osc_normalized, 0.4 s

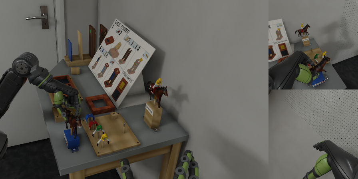R 413 26 310, 23 96 14, 90 -26 34, 96, tips 15 -12 123, 21 106 124, 4 106 125, -13 107 122, -28 104 102. L 240 427 108, 18 -44 -88, -95 -30 -5, 6, tips 20 -32 124, 15 -62 125, 7 -45 62, -10 -43 56, -22 -42 51. Camera 291 -293 655, 18 84 -51, 98 -15 10

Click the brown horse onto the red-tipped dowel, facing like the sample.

[0.003, 0.001, -0.001, 0.000, 0.000, 0.000, -1.00, 0.000, 0.000, 0.000, 0.000, 0.000, 0.000, 0.000, 0.000, 0.000, 0.000, 0.000, 0.000, 0.000, 0.000, 0.000, -0.009, -0.009, 0.012, -0.012, 0.005, -0.164, 1.00, -0.004, 0.174, 0.095, -0.037, -0.170, 0.097, 0.000, 0.000, 0.000, 0.000, 0.000, 0.000, 0.000, 0.000, 0.000]
